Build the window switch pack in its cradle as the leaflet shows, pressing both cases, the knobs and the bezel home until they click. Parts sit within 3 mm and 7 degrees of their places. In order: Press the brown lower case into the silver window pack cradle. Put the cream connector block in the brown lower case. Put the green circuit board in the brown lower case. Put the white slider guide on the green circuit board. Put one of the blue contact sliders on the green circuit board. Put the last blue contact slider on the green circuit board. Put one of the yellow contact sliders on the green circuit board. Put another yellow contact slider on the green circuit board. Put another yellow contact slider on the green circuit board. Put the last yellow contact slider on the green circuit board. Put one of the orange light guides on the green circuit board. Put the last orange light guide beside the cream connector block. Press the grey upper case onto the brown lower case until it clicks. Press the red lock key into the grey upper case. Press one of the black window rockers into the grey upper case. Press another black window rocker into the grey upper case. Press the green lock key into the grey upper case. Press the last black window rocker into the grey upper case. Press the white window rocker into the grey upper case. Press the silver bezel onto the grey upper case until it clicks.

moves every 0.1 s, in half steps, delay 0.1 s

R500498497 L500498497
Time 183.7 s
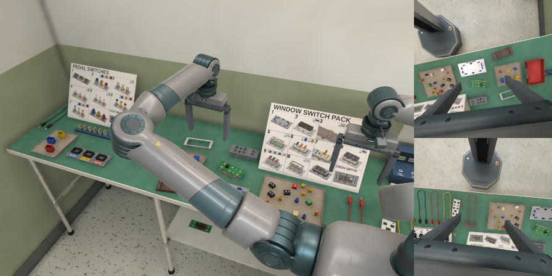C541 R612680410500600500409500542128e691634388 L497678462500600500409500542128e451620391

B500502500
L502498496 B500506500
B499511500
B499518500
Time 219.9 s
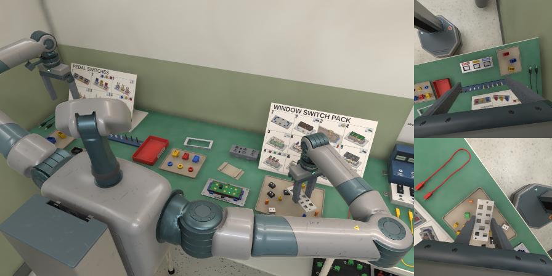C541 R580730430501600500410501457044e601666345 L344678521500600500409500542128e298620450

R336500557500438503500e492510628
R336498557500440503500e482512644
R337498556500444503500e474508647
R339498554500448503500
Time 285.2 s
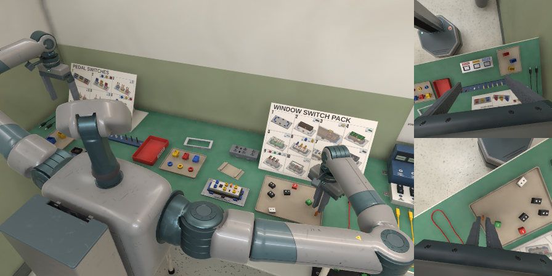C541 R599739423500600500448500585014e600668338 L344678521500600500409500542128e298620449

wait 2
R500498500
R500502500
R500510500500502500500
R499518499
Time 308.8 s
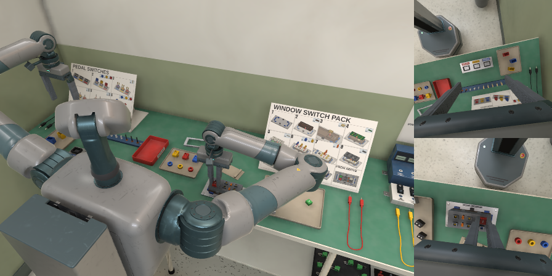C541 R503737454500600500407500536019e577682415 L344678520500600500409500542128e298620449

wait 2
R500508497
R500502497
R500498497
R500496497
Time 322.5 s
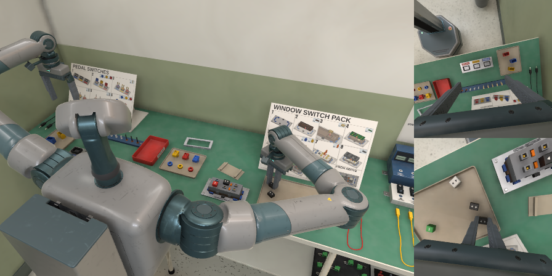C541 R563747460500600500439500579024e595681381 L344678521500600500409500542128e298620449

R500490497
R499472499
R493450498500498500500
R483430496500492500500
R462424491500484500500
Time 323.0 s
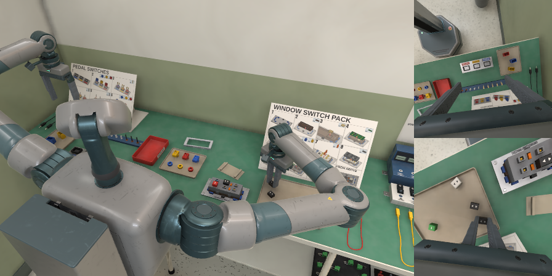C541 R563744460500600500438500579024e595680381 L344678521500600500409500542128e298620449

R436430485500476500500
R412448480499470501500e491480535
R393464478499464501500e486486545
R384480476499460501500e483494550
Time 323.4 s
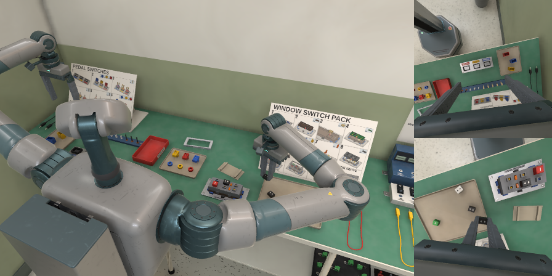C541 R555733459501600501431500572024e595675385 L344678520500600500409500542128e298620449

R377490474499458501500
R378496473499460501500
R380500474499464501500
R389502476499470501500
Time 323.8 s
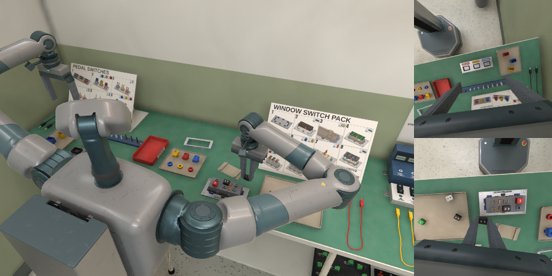C541 R533729455501600500414501551024e591675395 L344678521500600500409500542128e298620449

R405504478500476503500
R430510482500484503500
R457518488
R479520492
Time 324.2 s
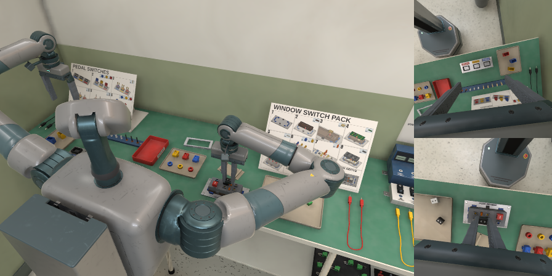C541 R516730452501600500408500538024e585677405 L344679521500600500409500542128e298620449

hold
R497504497
hold
hold
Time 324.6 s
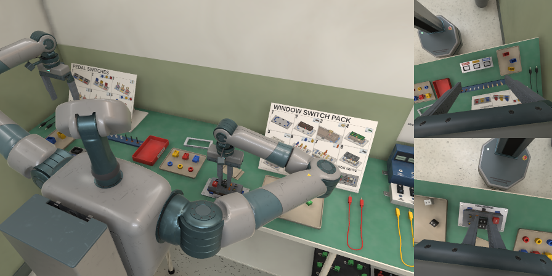C541 R512733451500600500407500536024e584679407 L344678521500600500409500542128e298620449

R501504499501500499500
R501510499
R500514497
R500514497
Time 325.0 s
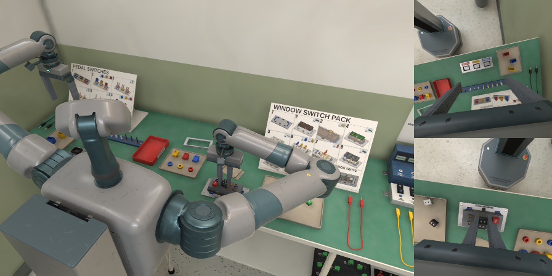C541 R512734451500600500407500536024e584679407 L344678521500600500409500542128e298620449

R500514497
R501514499
R501514499
R500514497
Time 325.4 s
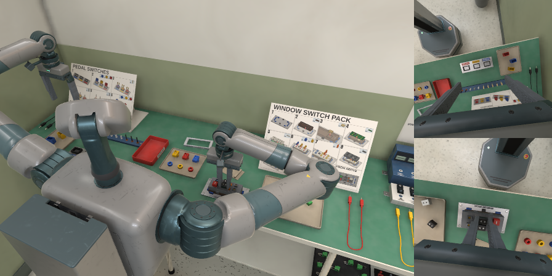C541 R512736451500600500407500536024e584681407 L344678521500600500409500542128e298620449

R500512497
R500514497
hold
hold
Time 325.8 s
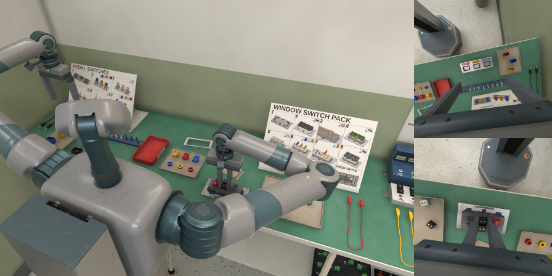C541 R512737450500600501407500536024e584682406 L344678520500600500409500542128e298620449

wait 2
R500508497
R500504497
R500500497
R500496497
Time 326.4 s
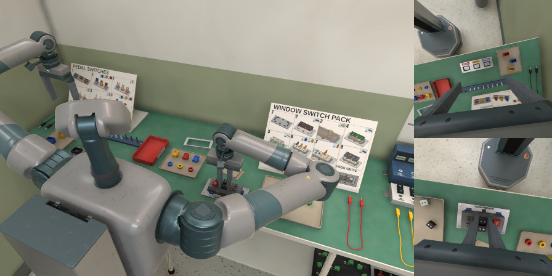C541 R512737450500600500407500536024e584682406 L344679521500600500409500542128e298620450

hold
hold
hold
R499496499500500500510
R499496499500500500505
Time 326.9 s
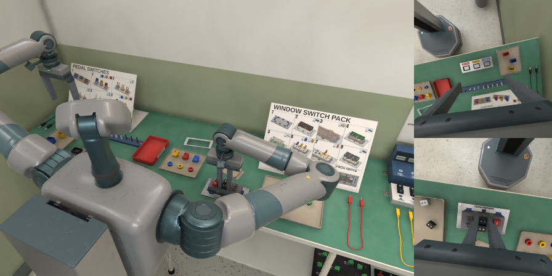C541 R512737450500600500407500536024e584681406 L344678521500600500409500542128e298620449

hold
hold
R503494497
R503484497
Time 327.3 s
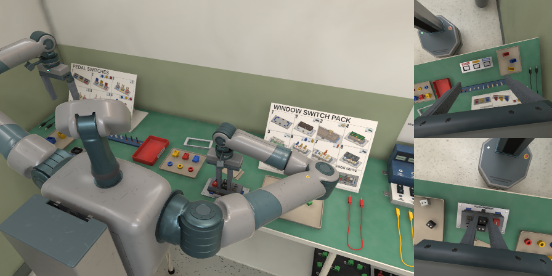C541 R512737451500600500407500536029e584681407 L344678521500600500409500542128e298620449

R503476497
R500474497
R512480495
R533490492500502500500
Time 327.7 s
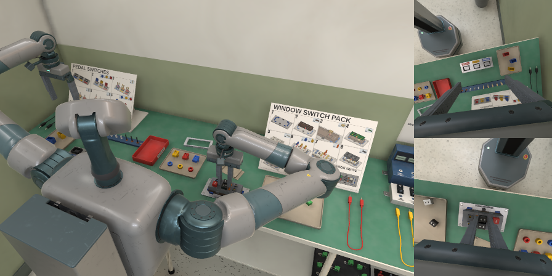C541 R512733451500600500407500536029e584679407 L344678521500600500409500542128e298620449

R567496488500506500500
R603500482500514500500
R629500478500524500500e555484388
R644500475500532500500e554480375
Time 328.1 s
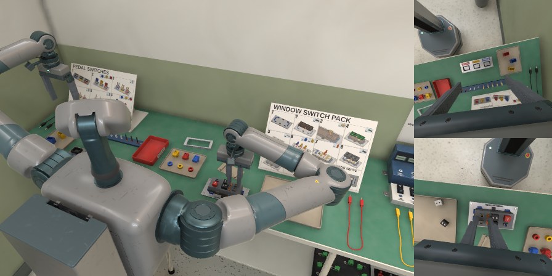C541 R524733449500600500409500541029e589678398 L344678521500600500409500542128e298620449

R651500474500538500500
R651500474501540499500
R651502474501542499500
R653502472500542497500
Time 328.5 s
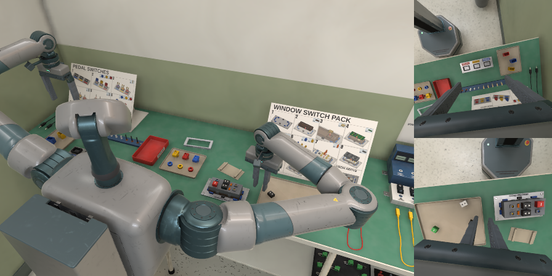C541 R550733445500600500420500560029e597675377 L344678520500600500409500542128e298620449

R654500474499542499500
R653500475499540499500
R647504475501536499500
R637512476501532499500e504488448
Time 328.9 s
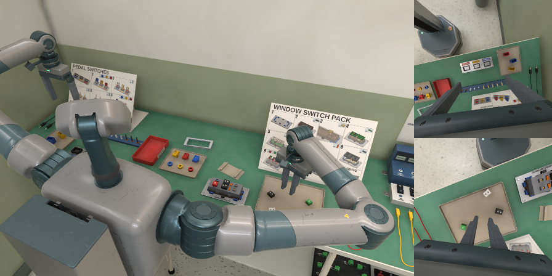C541 R577733440500600500437500578029e600673360 L344678520500600500409500542128e298620449

R611520480501524499500
R574530487500516497500
R539530492
hold
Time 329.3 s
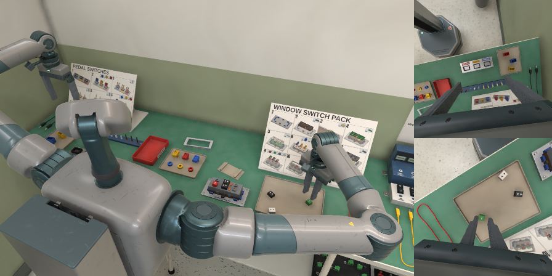C541 R595737437500600500449500586029e601672352 L344678520500600500409500542128e298620449

R504506499
hold
hold
R499514499
R497528500501502501500
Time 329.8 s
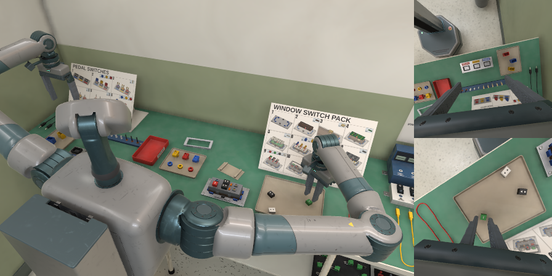C541 R596739437501600500449500586029e601672352 L344678520500600500409500542128e298620449

R497540500
R499540499
R499530499
R499520499
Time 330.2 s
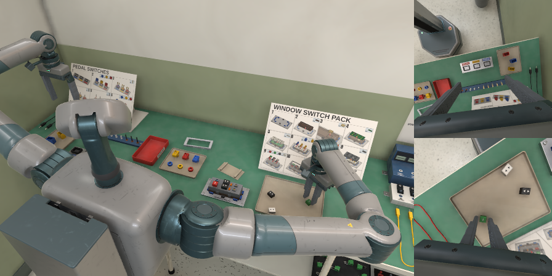C541 R596744437500600500450500587029e600674352 L344678521500600500409500542128e298620449

hold
hold
hold
R500498497500500500481
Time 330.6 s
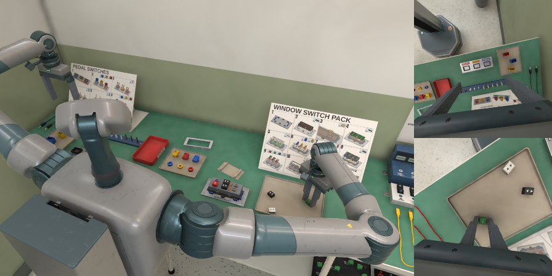C541 R596748437500600500450500587029e600675352 L344678520500600500409500542128e298620449

hold
hold
hold
R499490499
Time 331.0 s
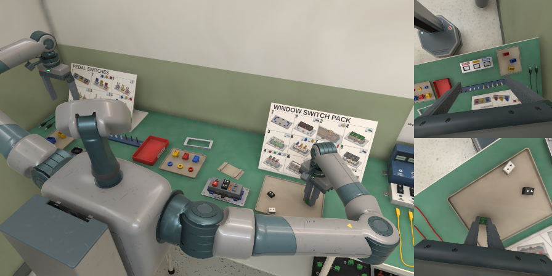C541 R596748437500600500450500587019e600675352 L344678520500600500409500542128e298620449

R499472499
R492448500500498500500
R477422505500494500500
R451418512500488500500
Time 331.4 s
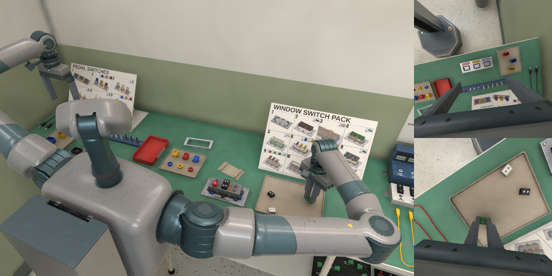C541 R596744437500600500450500587019e600674352 L344678521500600500409500542128e298620449

R423430519500482500500
R400452523500478500500e499490547
R385470525500476500500e497494556
R378484527499474501500
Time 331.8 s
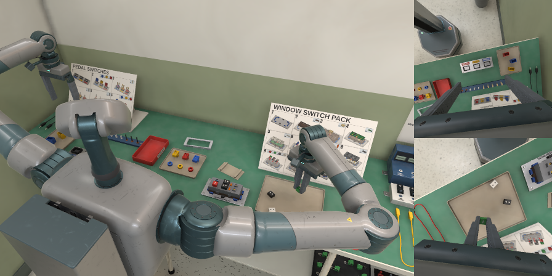C541 R582731441501600501441500580019e600672357 L344678520500600500409500542128e298620449

R374492528499472501500
R374496528499470501500
R373498529500470500500
R374498531501468501500
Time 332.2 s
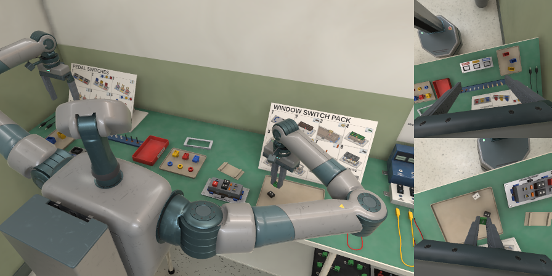C541 R560730446501600500428501569019e599672369 L344678521500600500409500542128e298620449

R374498528500468503500
R374498528500470503500e467510600
R374500528500472503500e458504608
R375500529500472500500e452504611
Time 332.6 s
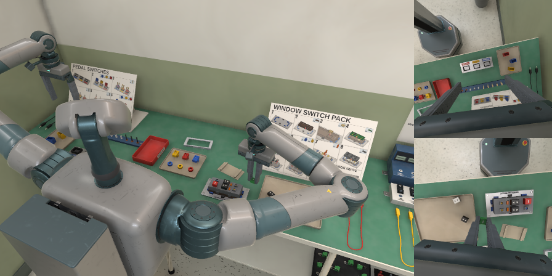C541 R541730451500600500417500556019e595675386 L344678521500600500409500542128e298620449

R375500529500474500500
R377500528501476501500
R381502527501480501500
R403508521501484501500
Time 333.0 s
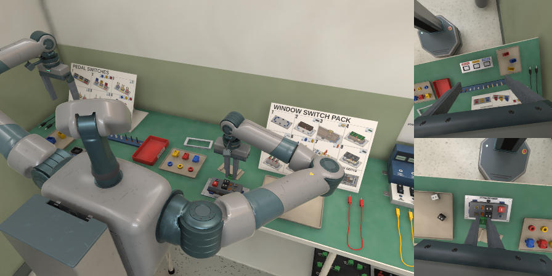C541 R516730457501600500409500541019e585676405 L344678521500600500409500542128e298620449

R433518512
R464520505
hold
hold
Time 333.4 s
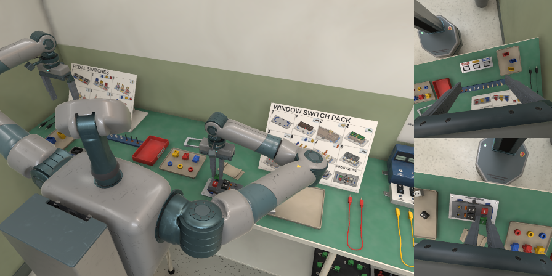C541 R505733460500600500407500536019e577678417 L344679521500600500409500542128e298620449

R500500497
hold
hold
R500504497
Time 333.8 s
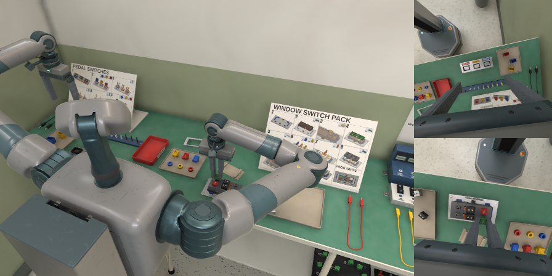C541 R505733460500600500407500536019e577679417 L344678521500600500409500542128e298620449

R500508497
R502512496
R501514499
R501514499
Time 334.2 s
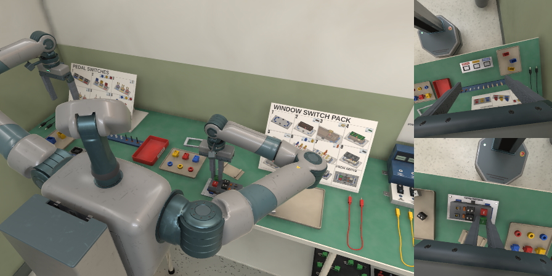C541 R505735460500600500407500536019e577680417 L344678521500600500409500542128e298620449

R501514499
R502514496
R502516496
R500518497
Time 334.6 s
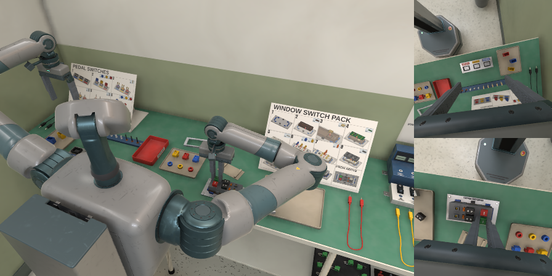C541 R505737460500600500407500536019e577681416 L344678520500600500409500542128e298620449

R501514499
hold
hold
hold
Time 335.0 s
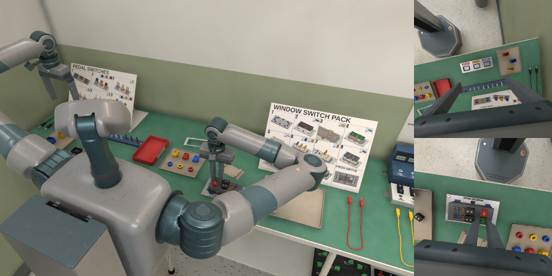C541 R505737460500600501407500536019e577682416 L344678520500600500409500542128e298620449

hold
R501508499
R501502499
R501498499
R501496499
R500494497
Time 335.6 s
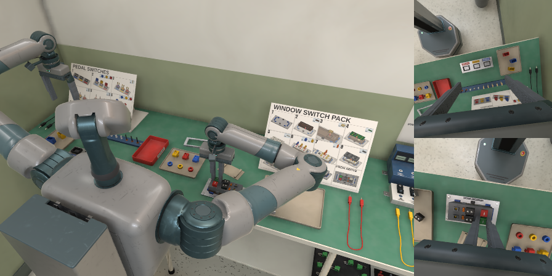C541 R505737460500600500407500536019e577682416 L344678521500600500409500542128e298620449

hold
hold
R500498497
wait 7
R500498497500500500510
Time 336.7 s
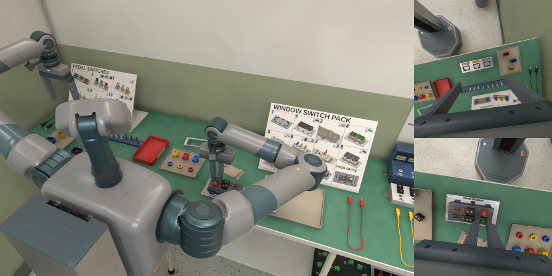C541 R505737460500600501407500536019e577682416 L344678521500600500409500542128e298620449

R500498497500500500505
hold
hold
hold
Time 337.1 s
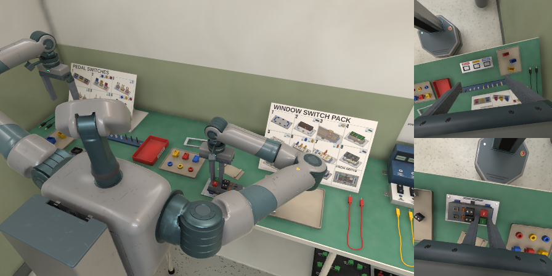C541 R505737460500600500407500536024e577681416 L344678521500600500409500542128e298620449

R501492499
R501482499
R501474499
R500472497
R514478495
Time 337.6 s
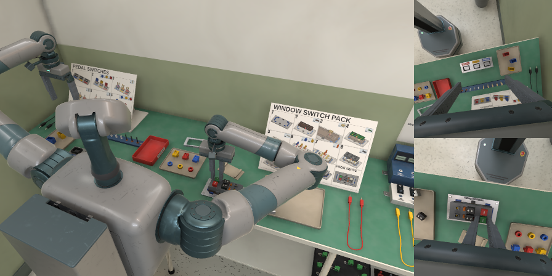C541 R505735460500600500407500536024e577680416 L344678521500600500409500542128e298620449

R536488492500502500500
R569496484500510500500
R600500477500524500510
R627500471500538500500
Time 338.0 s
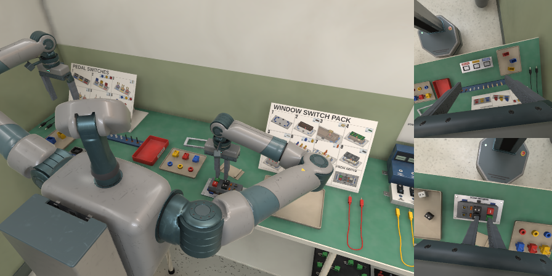C541 R512733458500600500408500539029e580678412 L344678521500600500409500542128e298620449

R642502469500548500500
R646502468500554500500
R648502466500558500500
R642506469499554499500
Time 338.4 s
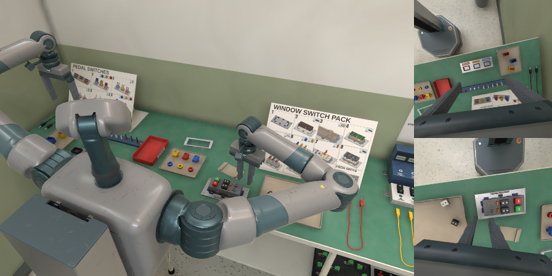C541 R536733453499600500423499563034e591678393 L344678520500600500409500542128e298620449

R633512471499548499500e532486404
R603522477500534497500e521494427
R569532484501522499500
R534528490
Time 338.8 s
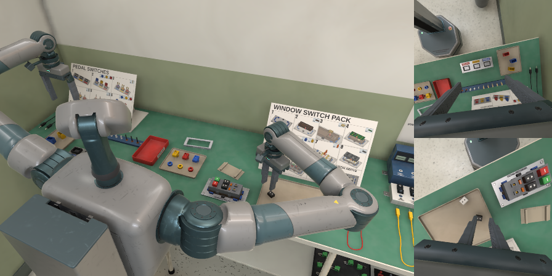C541 R556735449500600500441500581034e597676375 L344678520500600500409500542128e298621449

R514518495
hold
hold
hold
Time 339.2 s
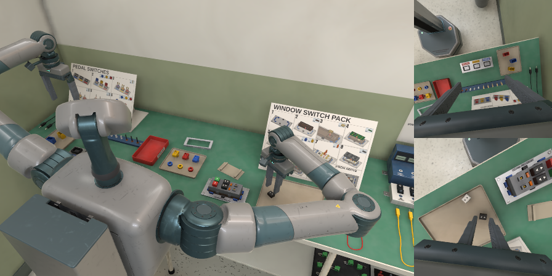C541 R560739448500600500445500583034e598677372 L344678521500600500409500542128e298620449

R499512499500498500500
R499528499500496500500
R499540496
R499540496
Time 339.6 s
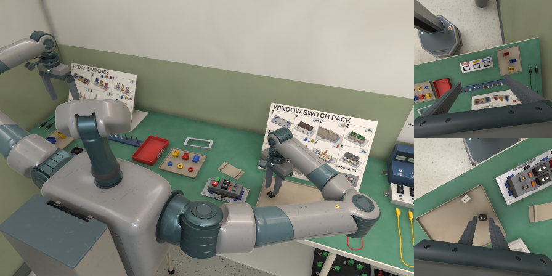C541 R560742448500600500443500583034e598678372 L344678521500600500409500542128e298620449

R499530496
R500520497
hold
hold
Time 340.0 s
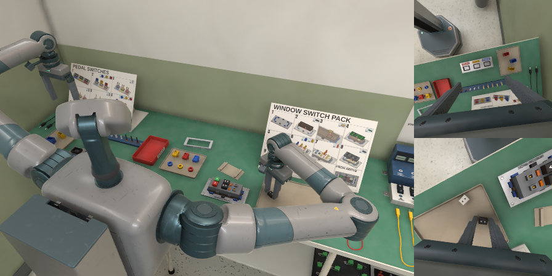C541 R560747448500600500443500582034e597681371 L344678521500600500409500542128e298620449

hold
R499498499500500500481
hold
hold
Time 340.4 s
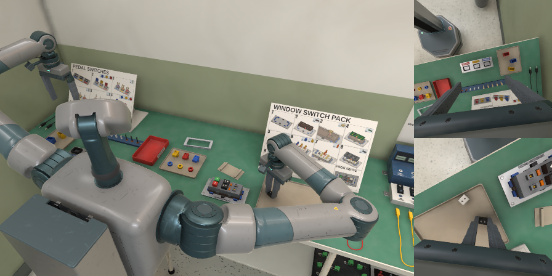C541 R560747448500600500443500582024e597681371 L344678521500600500409500542128e298620449

hold
R500496497
R500480497
R499458499500498500500
R487432498500490500500
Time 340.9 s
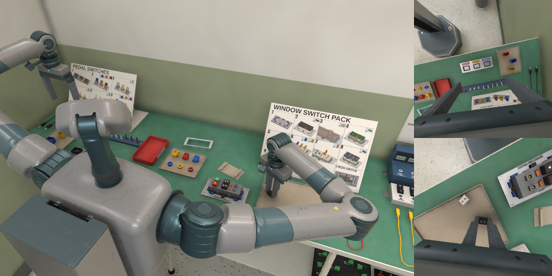C541 R560746448500600500443500582024e597681371 L344678521500600500409500542128e298620449

R470416497500480500500
R445426496500468500500
R425444495499460499500
R411468494497454500500e487488557
